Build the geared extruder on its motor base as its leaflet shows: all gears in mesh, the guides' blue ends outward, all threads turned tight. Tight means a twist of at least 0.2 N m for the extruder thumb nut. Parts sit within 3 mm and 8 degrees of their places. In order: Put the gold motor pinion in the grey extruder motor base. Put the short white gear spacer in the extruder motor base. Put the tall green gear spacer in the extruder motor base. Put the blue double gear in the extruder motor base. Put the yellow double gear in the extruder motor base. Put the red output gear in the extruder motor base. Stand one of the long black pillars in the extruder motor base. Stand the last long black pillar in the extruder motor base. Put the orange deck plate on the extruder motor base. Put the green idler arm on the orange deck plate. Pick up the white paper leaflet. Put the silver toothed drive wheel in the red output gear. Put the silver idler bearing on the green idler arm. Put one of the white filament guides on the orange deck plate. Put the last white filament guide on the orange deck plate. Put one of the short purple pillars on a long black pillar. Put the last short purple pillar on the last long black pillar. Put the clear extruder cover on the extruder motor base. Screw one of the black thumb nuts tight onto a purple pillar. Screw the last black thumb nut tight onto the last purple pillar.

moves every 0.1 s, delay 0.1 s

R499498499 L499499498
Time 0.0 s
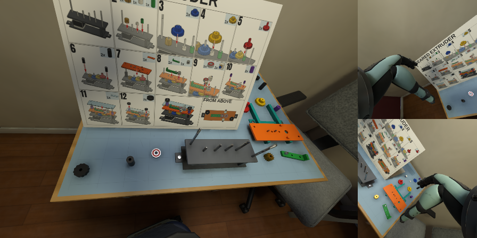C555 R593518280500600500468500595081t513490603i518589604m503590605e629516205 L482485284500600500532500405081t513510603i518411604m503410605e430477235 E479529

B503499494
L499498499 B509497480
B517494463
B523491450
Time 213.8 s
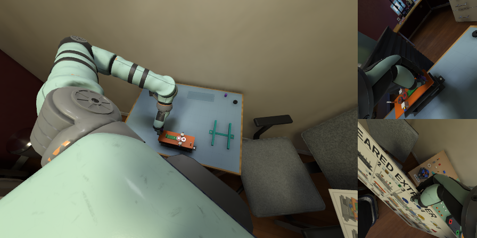C561 R634564196450587504586550494000t513534603i518543605m502543604e587531140 L471640315499600498533502595007t512472604i520453605m505451605e420561342 E539558

Rm502488493 L499504500
Rt504535477m499481487 L499504499
L499504499
Ri497479487m500483489 L499504500
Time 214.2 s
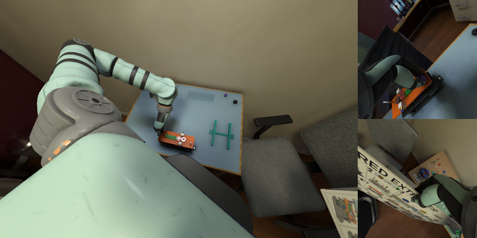C561 R634564196450587504586550494000t510534603i518542604m504544604e587531140 L471642315499600498533502595007t512472604i520453605m505451605e420562342 E539558

Rt507535477m501485491 L499505500
L499504500
hold
hold
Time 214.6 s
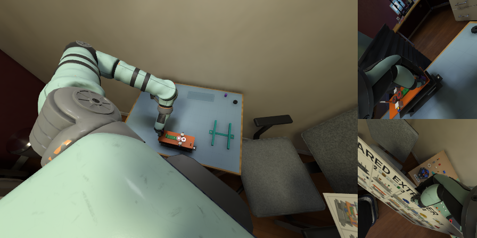C561 R634564196450587504586550493000t511533603i518542605m504543604e587531140 L471644315499600498533502595007t512472604i520453605m505451605e420564342 E539558

L498500499t502486495
Lt501493498i499503499m500504498
Lt500501500i500499500m500499500
L499499500
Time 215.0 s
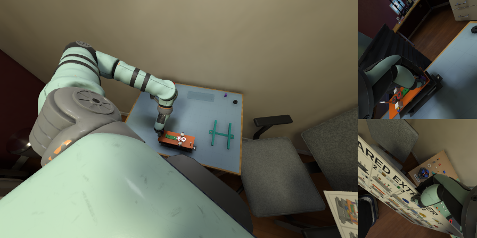C561 R634564196450587504586550494000t511533603i518542605m504543604e587531140 L471644315499600498533502595009t512473604i520453606m505451605e420564342 E539558

Lt500501500i500498500m500498500
L499497500t500502500i500498500m500497500
L499486500t500504500i500496500m500496500
L501475501500498500500t500506500i500491500m500493500
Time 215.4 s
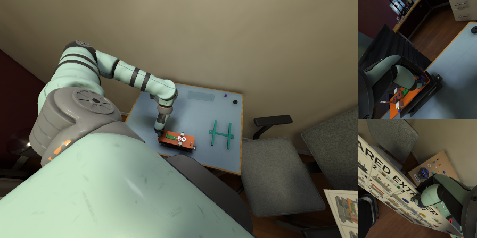C561 R634564196450587504586550494000t511533603i518542605m504543604e588531140 L471643315499600498533502595013t512475604i520451606m505449605e420564342 E539558

L510469506500492500500t500503500i500493500m500495500
L520469512500485500500m500497500
L531479518500479500500
Rt507535477 L539490523500474500500
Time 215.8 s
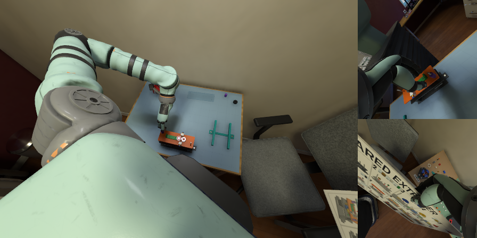C561 R634564196450587504586550494000t511533603i518542605m504543604e588531140 L478631319499600499517501599023t512479604i520444606m505443605e420556343 E539558

L542495525500471499500e516502507
L542497525500470499500e515504506
L541497525500471499500
L542497525501471499500
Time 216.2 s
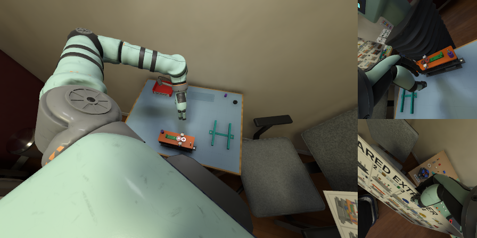C561 R634564196450587504586550494000t512533603i518542605m504543604e587531140 L499629331500600498468502595023t512478604i520443606m505443605e428558346 E539558

L542497525501470499500
L542498524501470500500
L542498525501470500500
L542497525501470499500
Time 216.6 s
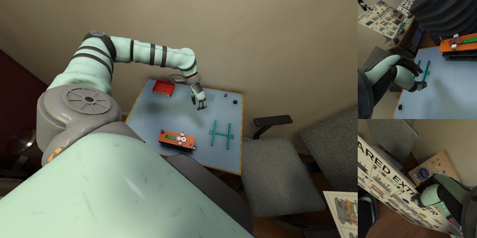C561 R634564196450587504586550494000t512533603i518542605m504543604e587531140 L516628341500600499434501575023t512478604i520443606m505443605e434561348 E539558

L542498524501471499500e523500505
L542498524501471499500e528497506
L542497525501471500500
L540497524501472500500
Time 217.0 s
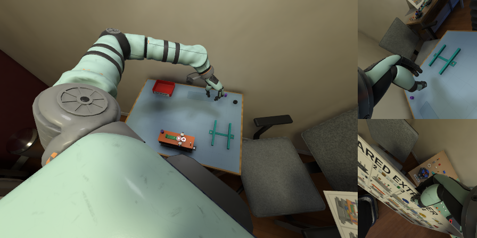C561 R633564196450587504586550494000t512533603i518542605m504543604e587531140 L538627353499600499406500533023t512478604i520443606m505443605e449560351 E539558

Rt508535477 L532498519502477499500
L523498513502483499500
L511498507501491499500
L502499502
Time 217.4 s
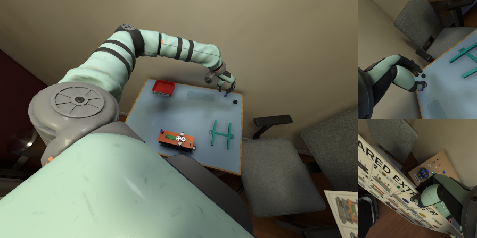C561 R633564195450587504586550494000t512533603i518542605m504543604e587531140 L549626359500600500400500508023t512478604i520443606m505443605e457559351 E539558

hold
hold
hold
hold
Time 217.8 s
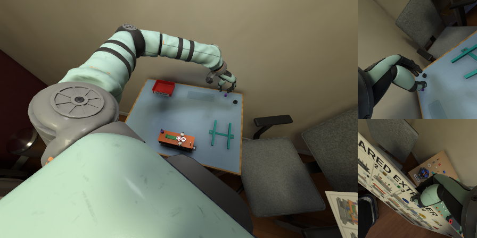C561 R633564195450587504586550494000t512533603i518542605m504543604e587531140 L549627359500600500400500508023t512478604i520443606m505443605e458559351 E539558

hold
L498499500
hold
hold
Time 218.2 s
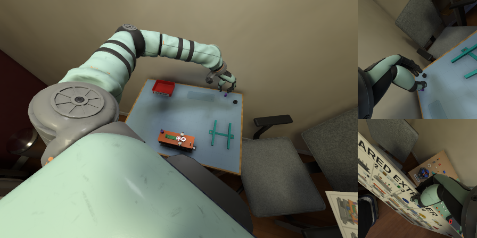C561 R633564196450587504586550494000t512533603i518542605m504543604e587531140 L549627359500600500400500508023t512478604i520443606m505443605e458559351 E539558

hold
R499497500 L499500499
R499496500e501502502 L499504499e499513499
Re502507502 L498509500e497523499
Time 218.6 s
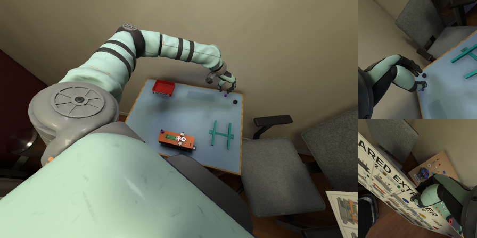C561 R633563195450587504586550494000t512533603i518542605m504543604e587530140 L549627359500600500400500508023t512478604i520443606m505443605e457561351 E539558

R498497500e502511503 L498513500500499500500e497526500
Re502512504 L499514500e498527501
Re502514505 L499516500500500500500e498528502
Re503514505 L498515501e498527503
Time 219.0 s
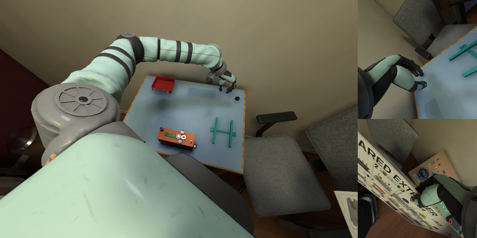C562 R632557194450587504586550494000t512533603i518542605m504543604e586528139 L547628357500600500400500507023t512478604i520443606m505443605e455564349 E539558

Re503512505 L498514500e498525502
R498497499e502510505 L499511500e499522502
R498498499e502507504 L499508499e499518501
R498499500e502505503 L499504499e499513500
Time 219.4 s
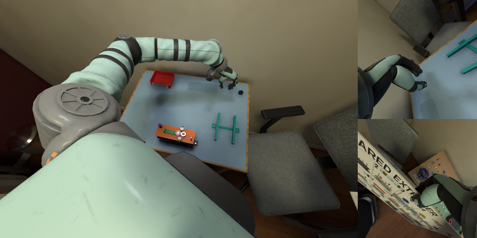C563 R629548191450587504586550494000t512533603i518542605m504543604e584526138 L544626354500600500400500507023t512478604i520443606m505443605e450568347 E539558

R498498500 Le500507499
hold
hold
L498499499
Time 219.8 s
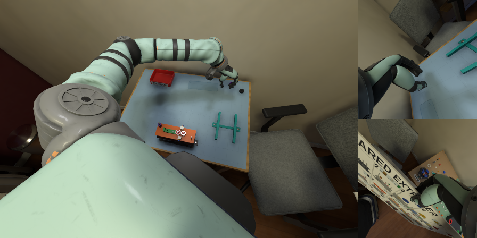C563 R629548190450587504586550494000t512533603i518542605m504543604e584526138 L544625354500600500400500507023t512478604i520443606m505443605e450569347 E539558

hold
L500500502500499500500t501502500i500497500m500497500
L504505508500496500500t501503500
L508510514500492500500i500497500m500497500
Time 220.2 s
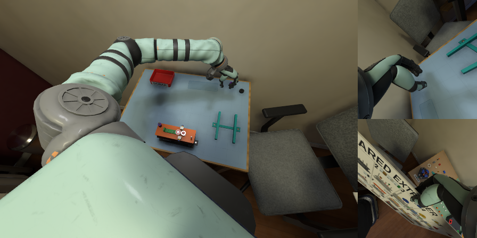C563 R629548190450587504586550494000t513533603i518542605m504543604e585526138 L545626355500600500400500506024t513479604i520442606m505442605e450569347 E539558

L512514521500487499500t500502500
L515517525500484499500
L517518527500484500500
L517518527501484500500
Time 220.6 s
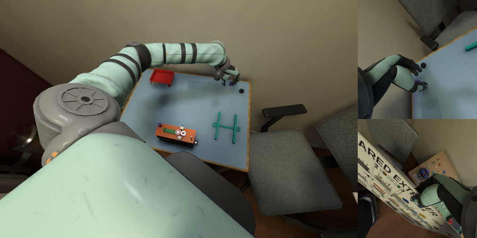C563 R629548191450587504586550494000t513533603i518542605m504543604e584526138 L552634366500600499401500483029t513481604i520440606m505440605e460574345 E539558

L517518527501483500500
L516517525501484500500
L512513520501488499500
L508508514501491499500
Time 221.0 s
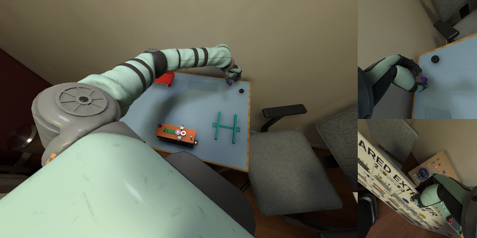C563 R629548190450587504586550494000t513533603i518542605m504543604e584526138 L558642375500600499407499463029t513481604i520440606m505440605e470577341 E539558

L503504508
hold
hold
hold
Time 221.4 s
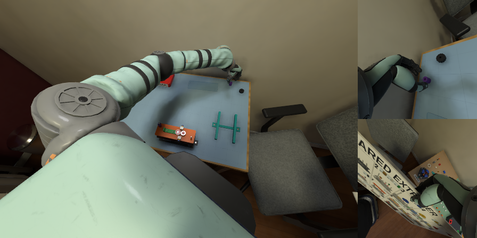C563 R629548190450587504586550494000t513533603i518542605m504543604e584526138 L560644379500600500409500458029t513481604i520440606m505440605e475578339 E539558

hold
hold
Rm501485490 L499498499
L500497500
hold
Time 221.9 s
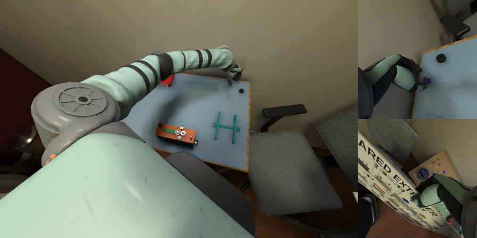C563 R629548190450587504586550494000t513533603i518542605m504543604e584526138 L560644378500600500409500458029t513481604i520440606m505440605e475578339 E539558

hold
L498500499t500499500i500502500
L498504499t500495500i500506500m500505500
L498509499
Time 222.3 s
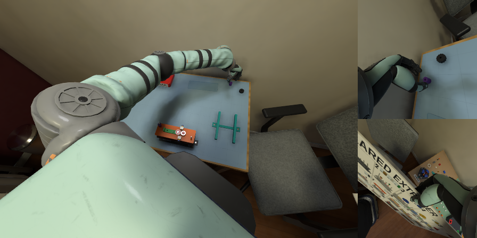C563 R629548190450587504586550494000t513533603i518542605m504543604e584526138 L560644379500600500409500458027t513480604i520442606m505440605e476578339 E539558

L498511499500499500500t500495500i500506500m500505500
L498510499t500496500i500506500m500505500
L498505499t500496500i500506500m500505500
Lt500496500i500506500m500505500
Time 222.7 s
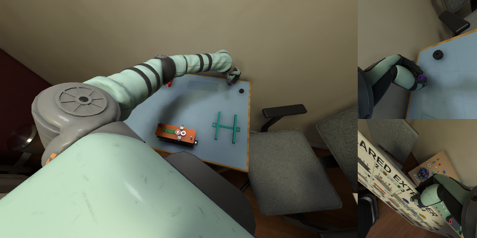C563 R629548190450587504586550494000t513533603i518542605m504543604e584526138 L560649378500600500410500457014t513475604i520449606m505447605e477581337 E539558

L498499500t500496500i500507500m500505500
Lt499500500m500505500
Lt500501500i500501499m500503500
Lt501493498i499504498m500502499
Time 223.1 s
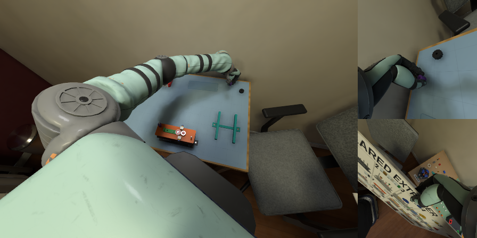C563 R629548190450587504586550494000t513533603i518542605m504543604e584526138 L560649378500600500410500457010t513475605i520453607m505451606e477581337 E539558

Lt502485495i499506497m500503497
Lt502483494i498507497m500504497
L498497498500501500500t501485495
L494490493500505500500i498508497m499506497
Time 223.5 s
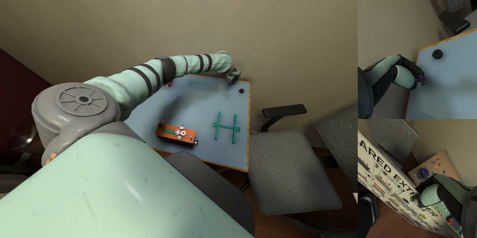C563 R629548190450587504586550494000t513533603i518542605m504543604e584526138 L560649378500600500410500457007t513472604i520454606m506451605e477581337 E539558

L489483485500510500500m499507497
L481479474500517500500t502486495
L474478465500523500500t502485495i498508497m500508497
L472477462499526500500
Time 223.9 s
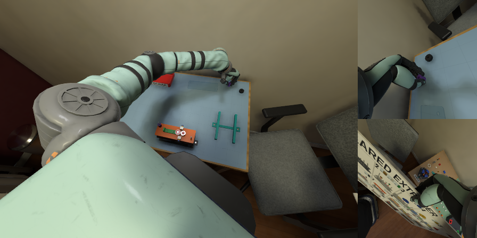C563 R629548190450587504586550494000t513533603i518542605m504543604e584526138 L553641368500600501402500481006t513471604i521455605m505451605e462578343 E539558

L472478461499526500500
L473478461499526500500
L473478461499527500500e475487505
L472480461498527500500
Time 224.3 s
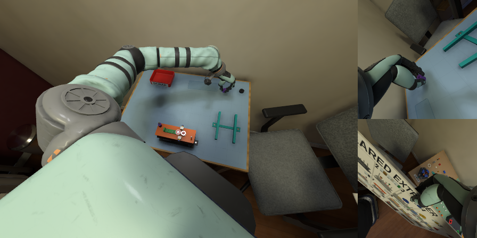C563 R629548190450587504586550494000t513533603i518542605m504543604e584526138 L543633353500600501401500515006t513471604i521455605m505451605e451575345 E539558

L472481460498527501500
L472482459499528501500
L471483459499528500500
L471485459498528500500
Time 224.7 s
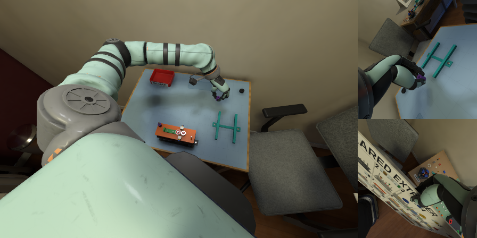C563 R629548190450587504586550494000t513533603i518542605m504543604e585526138 L531625335500600501416500554006t513471604i521455605m505451605e442569345 E539558

L471487459498528501500
L471489459499529501500
L471491458499529501500
L470492458499528501500
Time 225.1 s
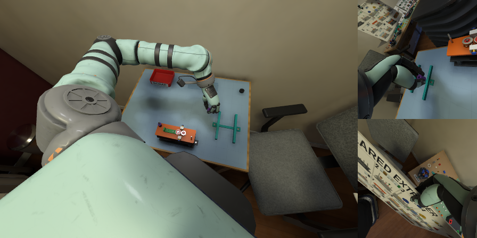C563 R629548190450587504586550494000t513533603i518542605m504543604e585526138 L516619315500600500450500587006t513471604i521455605m505451605e436566345 E539558

L470492458499528500500
L471492458499529500500
L472493460499528501500
L478495468499522501500
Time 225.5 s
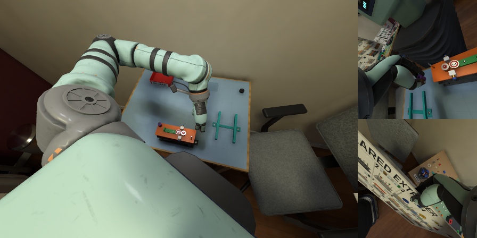C563 R629548191450587504586550494000t513533603i518542605m504543604e585526139 L504616297500600500491500600006t513471604i521455605m505451605e437566346 E539558

L485498478499515501500t503485495i497508497m499508496
L491499489
L496499497500502500500
L498499500500501500500
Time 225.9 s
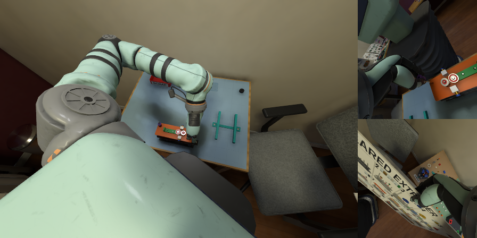C563 R629548191450587504586550494000t513533603i518542605m504543604e585526139 L500616291499600500504500600006t514471604i520454606m505451605e439566346 E539558

hold
hold
L499500500499500501500
L499501501498500501500
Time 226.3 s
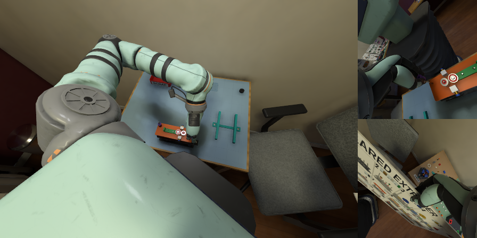C563 R629548191450587504586550494000t513533603i518542605m504543604e585526139 L500616291499600500505500600006t514471604i520454606m505451605e439566346 E539558

L499503501499500501500
L499504500
L498504500
L498505500
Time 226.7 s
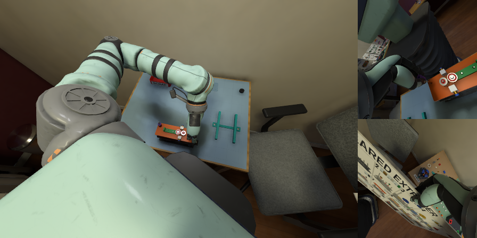C563 R629548191450587504586550494000t513533603i518542605m504543604e585526139 L500618292497600498505502600006t514471604i520454606m505451605e440568346 E539558

L499505500
L499504500
L498504500t500485495
L498505499
